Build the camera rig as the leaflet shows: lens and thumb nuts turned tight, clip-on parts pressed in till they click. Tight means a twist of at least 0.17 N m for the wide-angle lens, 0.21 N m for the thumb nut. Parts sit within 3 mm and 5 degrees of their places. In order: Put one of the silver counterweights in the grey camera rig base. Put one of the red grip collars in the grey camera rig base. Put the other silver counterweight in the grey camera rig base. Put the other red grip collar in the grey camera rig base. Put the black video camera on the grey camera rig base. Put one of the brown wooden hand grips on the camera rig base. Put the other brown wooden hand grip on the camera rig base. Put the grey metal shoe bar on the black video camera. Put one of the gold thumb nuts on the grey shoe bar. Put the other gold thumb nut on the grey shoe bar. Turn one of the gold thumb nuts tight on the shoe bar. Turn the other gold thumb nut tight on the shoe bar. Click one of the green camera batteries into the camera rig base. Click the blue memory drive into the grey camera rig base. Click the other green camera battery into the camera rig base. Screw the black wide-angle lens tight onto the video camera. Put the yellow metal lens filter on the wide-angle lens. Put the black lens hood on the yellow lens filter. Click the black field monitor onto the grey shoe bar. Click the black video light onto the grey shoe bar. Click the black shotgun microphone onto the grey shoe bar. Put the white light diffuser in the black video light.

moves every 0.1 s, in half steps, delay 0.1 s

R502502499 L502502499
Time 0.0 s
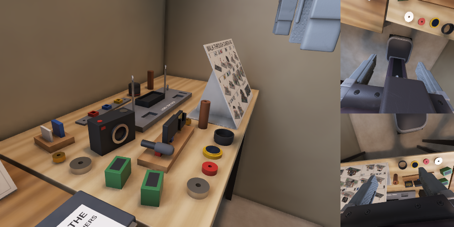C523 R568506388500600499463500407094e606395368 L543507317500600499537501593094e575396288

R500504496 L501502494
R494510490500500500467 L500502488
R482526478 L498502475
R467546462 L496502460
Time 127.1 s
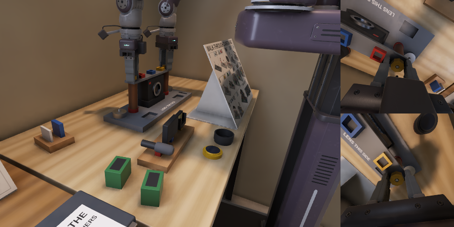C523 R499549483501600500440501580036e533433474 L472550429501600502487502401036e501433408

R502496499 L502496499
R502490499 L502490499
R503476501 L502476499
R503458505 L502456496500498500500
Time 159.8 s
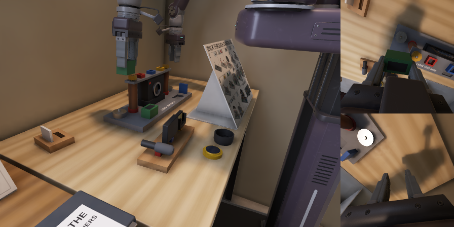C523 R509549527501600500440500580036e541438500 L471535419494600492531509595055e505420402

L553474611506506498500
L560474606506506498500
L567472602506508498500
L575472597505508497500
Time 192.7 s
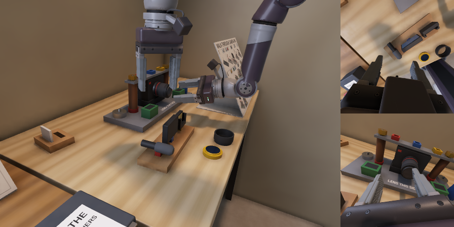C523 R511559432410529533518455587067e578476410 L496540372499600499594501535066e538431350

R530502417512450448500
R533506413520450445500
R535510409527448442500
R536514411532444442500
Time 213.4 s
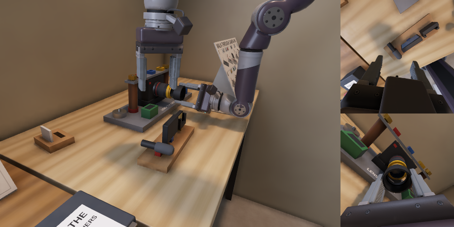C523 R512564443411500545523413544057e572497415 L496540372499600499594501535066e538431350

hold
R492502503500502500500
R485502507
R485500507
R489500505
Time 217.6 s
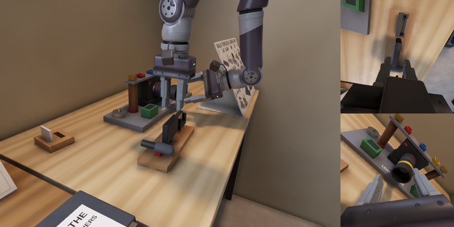C523 R517559436416545529487430571069e563470419 L506555381501600499593499462030e540442358

R522510472469496418500
R527520471476498413500
R528526473480500416500
R522522482484500437500
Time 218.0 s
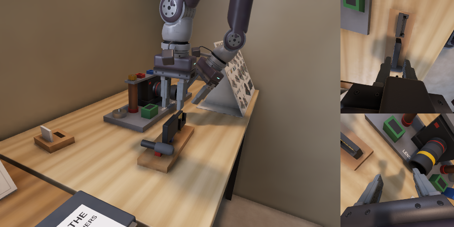C523 R522562430456589512454466582069e561445420 L506555381500600499593499462030e540442358

R512520481487500461500
R511520491493500471500
R513520494496500474500
R511520495497500476500
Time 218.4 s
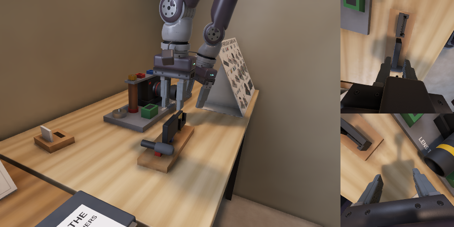C523 R525567427484599504448488584069e560446419 L506555381500600499593499463030e540442358

R510522489495500477500
R506522491497500481500
R506514494497500488500
R503506498
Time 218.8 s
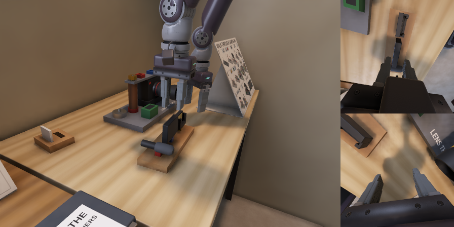C523 R526571425500600501447499585069e559452418 L506555381500600499593499463030e540442358

hold
hold
hold
hold
L500518500
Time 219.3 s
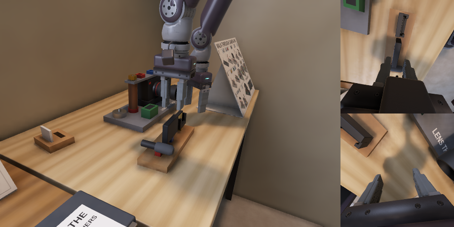C523 R526571425501600500447500585069e559454418 L506555381500600499593499463030e540442358

L499538498499500503500
L499550498
L500554500
L500546500
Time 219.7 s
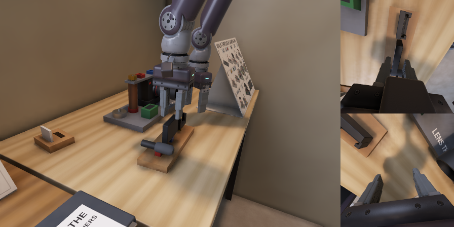C523 R526571425500600500447500585069e559454418 L505563381500600499593500462030e539448358

L500532500
hold
L502504499
L502500499500500500500
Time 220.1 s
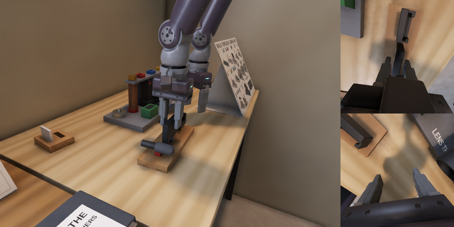C523 R526571425500600500447500585069e559453418 L505568381499600499593500462030e539454359

hold
hold
L502502499500500500470
hold
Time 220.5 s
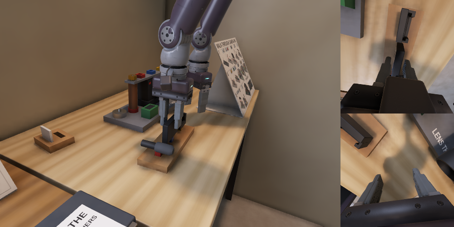C523 R526571425500600500447500585069e559453418 L505568381500600499593500462030e539454359

hold
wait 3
L502496499
L502486499
L502464499
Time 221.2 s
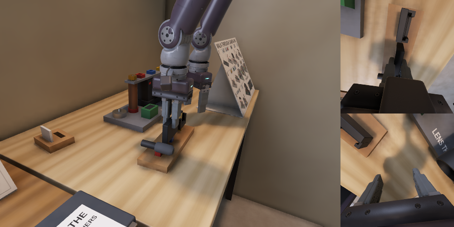C523 R526571425500600500447500585069e559454418 L505568381500600499593500462015e539454359

L503444501
L503422501
L508412497
R498498494500496500500 L530426484
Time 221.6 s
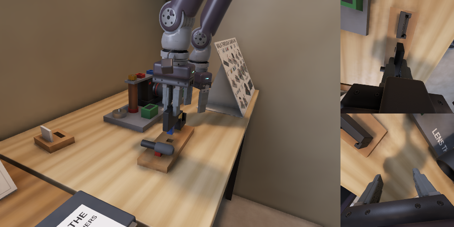C523 R526571425501600500447500585069e559453418 L505557381499600499593500463015e540444358

R493492485500490500460 L556452469
R482480464500478500460 L577476456
R470468445500464500462 L589494451
R460458429500452500500 L583504452
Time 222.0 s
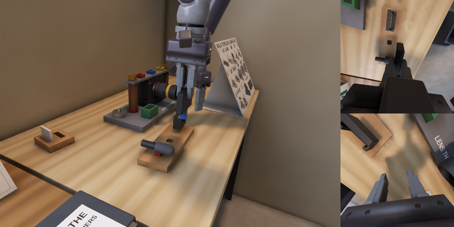C523 R524569422501600500440500580031e558452416 L515545376499600500593501463015e545428355

R452452417500444500500 L571506460
R455460422500446500500 L548504472
R462472436500454500500 L528504485
R475488457498470501500 L513502494
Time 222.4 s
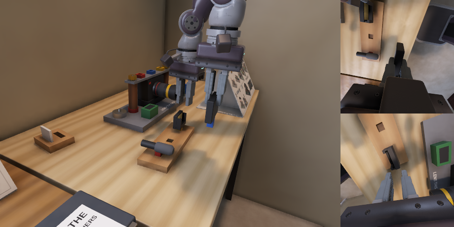C523 R514560406501600501414500551022e557449404 L530545367499600500593500462015e550423353

R488498477498484501500
R496502490
R501502497500498500500
hold
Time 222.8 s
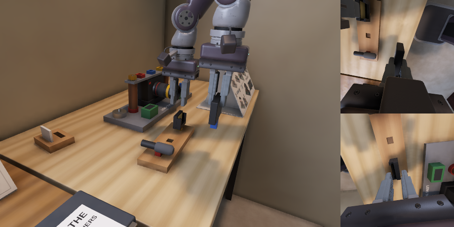C523 R511558399500600501407500538022e557450400 L531546367500600499593500462015e550423353

hold
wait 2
R503500501 L501502502
R504500502 L502502503
hold
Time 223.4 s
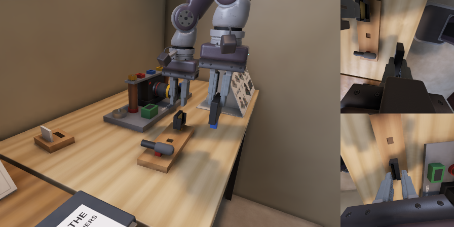C523 R511558399500600501407500537022e557450400 L531546367500600499593500462015e550423353

R501500502
hold
hold
R503518501
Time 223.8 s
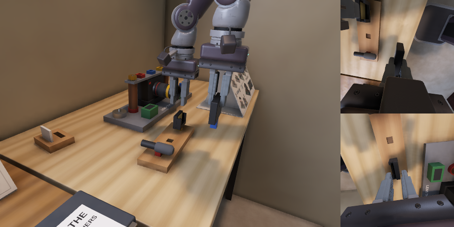C523 R510558400500600501407500537022e557450401 L531546367500600499593500462015e550423354

R504534502498500501500
R504546502
R502548503
R503542501
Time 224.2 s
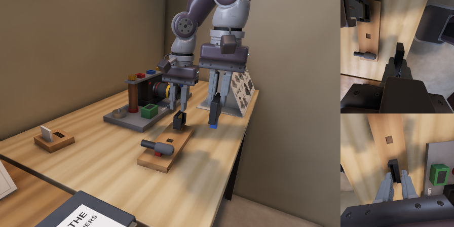C523 R511564400500600500407500538022e557456401 L531546367500600499593500462015e550423354

R502530499
hold
hold
hold
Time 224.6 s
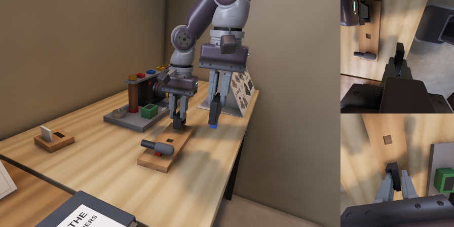C523 R511570400500600500407500538022e557462401 L531546367500600499593500462015e550423354

R503502501
R503502501500500500478
hold
hold
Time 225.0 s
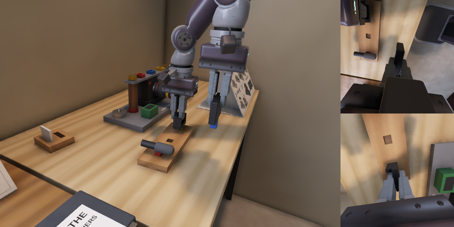C523 R511570400500600500407500537011e557462401 L531546367500600499593500462015e550423354

hold
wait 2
R502496499
R503486501
R502464503
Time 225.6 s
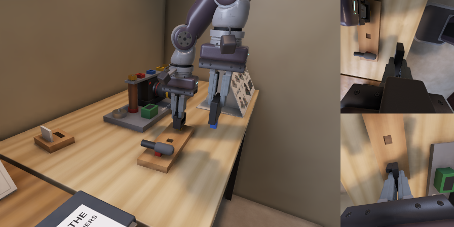C523 R511570400500600500407500537011e557462401 L531546367500600499593500462015e550423354

R505440511500502500500
R514424536
R522416564500504500500
R526414583499506498500
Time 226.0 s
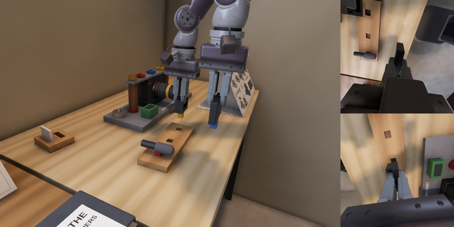C523 R512556405499600500408500538011e557449403 L531546367500600499593500462015e550423354

R529412591501506497500
R531416594501506497500
R529420591502506499500 L502500499
R526432578502506499500
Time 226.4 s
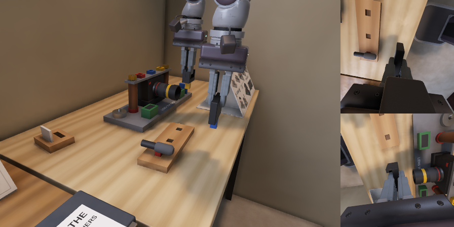C523 R518538424500600499410500543011e562430415 L531546367500600499593500462015e550423354

R521446563
R514464541502504499500
R509480522
R505492508
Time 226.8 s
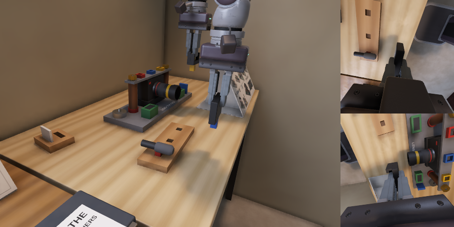C523 R521528436500600500411500545011e567421422 L531546367500600499593500462015e550423354

R502498503
hold
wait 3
R503502498
R502502496
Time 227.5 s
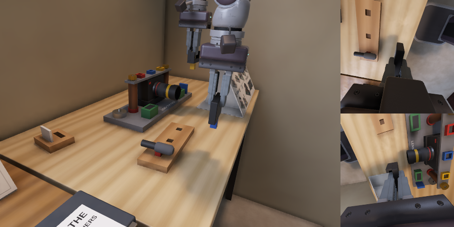C523 R522527437500600500411500545011e568420423 L531546367500600499593500462015e550423354

hold
hold
hold
B503498500
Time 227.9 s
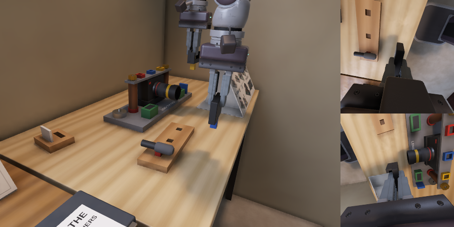C523 R522527436500600500411500545011e568420423 L531546367500600499593500462015e550423354

B510494500
B520488500
B530482500
B539477500
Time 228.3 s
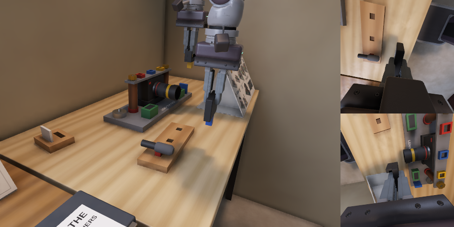C523 R518527441500600501411499545011e565421427 L528545371500600500593500462015e547423357

B547473500
L499502503498500501500 B552469499
B555467499
B556467500
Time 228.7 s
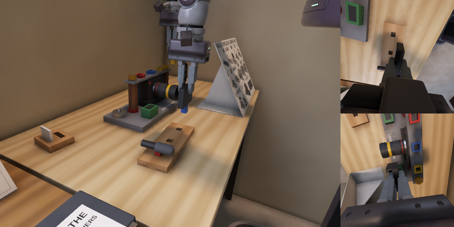C523 R503527461500600500411500546011e551421445 L512546391500600499593500462015e533423375

B556467500
B552469500
B547472499
B540476499
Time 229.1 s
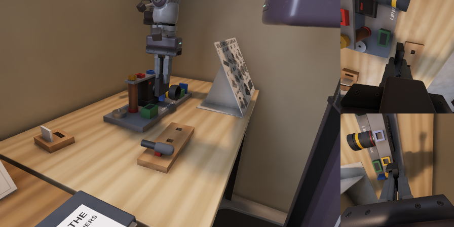C523 R487528482500600500411500546011e535420466 L496546413499600499593500462015e517423397

R506496494500500500500 B532481500
B522487500
B511494500
hold
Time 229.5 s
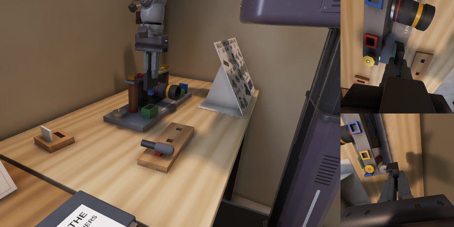C523 R478528494500600499411501546011e525420479 L488546425500600499593500462015e507422410

hold
hold
hold
hold
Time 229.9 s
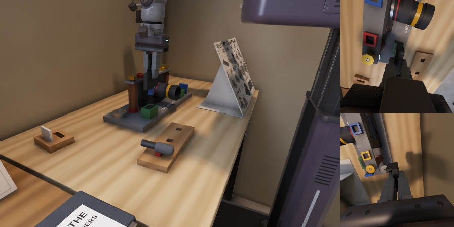C523 R479527493500600500411500546011e525420480 L488545424499600499593500462015e507423411

L499502503
hold
hold
hold
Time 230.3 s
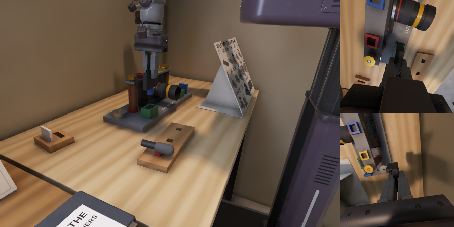C523 R478527494500600500411500546011e524420480 L487546424499600499593500462015e507423411

L502500499
L501496502
L500488504
L502470511
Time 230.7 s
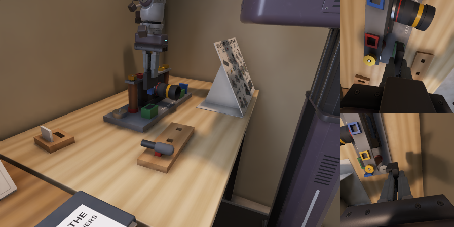C523 R478527494500600500411500546011e524420480 L488545425499600499593500462015e507422411

L502452522500502500500
L500436545500504500500
L496430569502506499500
L495438589501506497500
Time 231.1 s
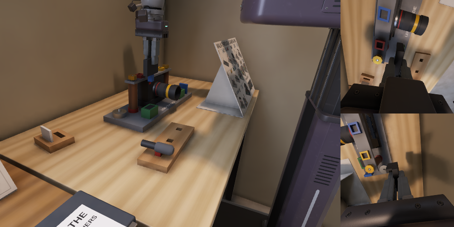C523 R478527493500600500411500546011e524420480 L487534432499600499592501460015e511415412

L494456599501506497500
L495484589502506499500
L496506569503506501500
L498516542
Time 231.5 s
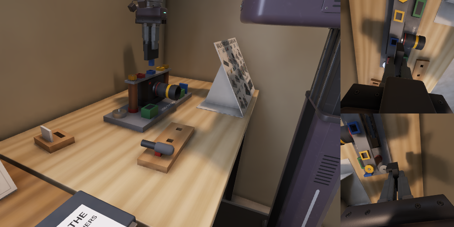C523 R478527494500600500411500546011e524420480 L485527451500600499590499456015e515414418

L499516517
L499510503
L502504499
hold
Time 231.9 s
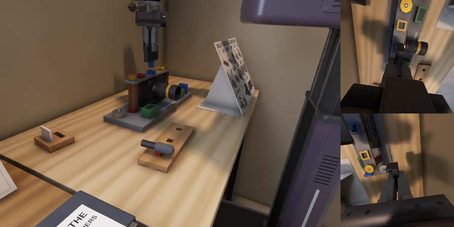C523 R478527494500600500411500546011e524420480 L485529455500600499590500456015e515418422

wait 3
L501500497
L501500494
hold
hold
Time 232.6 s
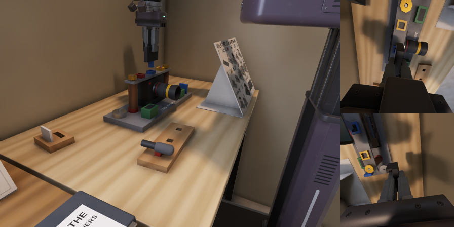C523 R478527494500600500411500546011e524420480 L485529454500600499590500456015e515418422

hold
L500510504
L498516508499500498500
L499516506
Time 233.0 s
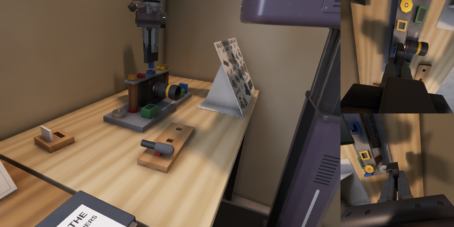C523 R478527494500600500411500546011e524420480 L485530455500600499590500456015e514419422

L501512502
L503512498
L503514498
hold
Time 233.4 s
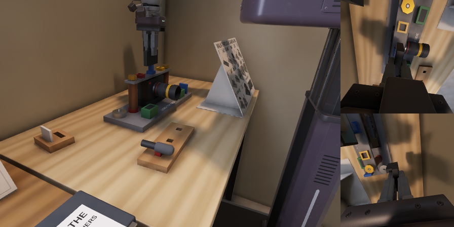C523 R478527494500600500411500546011e524420480 L485533456501600499590499456015e514421423

L502504499
hold
hold
L501512497
L501522497
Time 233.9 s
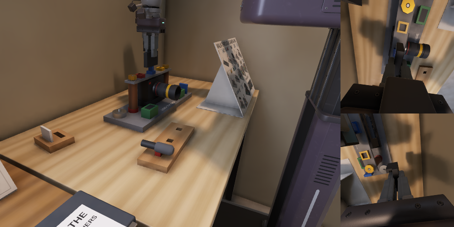C523 R478527494500600500411500546011e524420480 L485534456500600499590499456015e513422424

L502522499
L502526499
L502530499500500500500
L500532500
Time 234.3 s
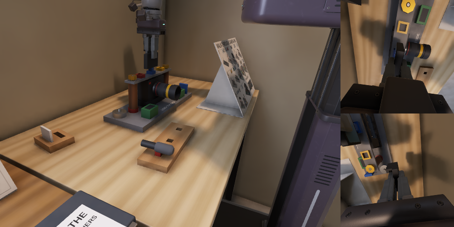C523 R479527493500600500411500546011e524420480 L485536456500600499590500456015e513424424

hold
hold
L499526498
L499520498
L500514500
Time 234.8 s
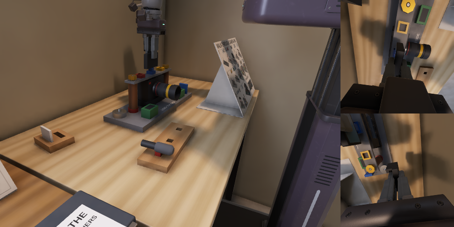C523 R479527493500600500411500546011e524421480 L485536456500600499590500456015e513424424

L500510500
hold
hold
L500502500
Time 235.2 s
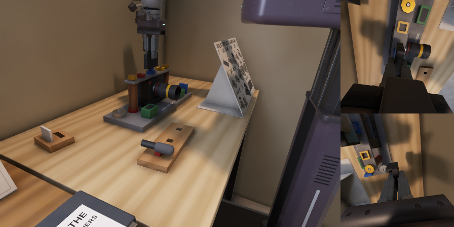C523 R478527493500600500411500546011e524421480 L485535456500600499590500456015e513424424

L500498500
L500496500
hold
hold
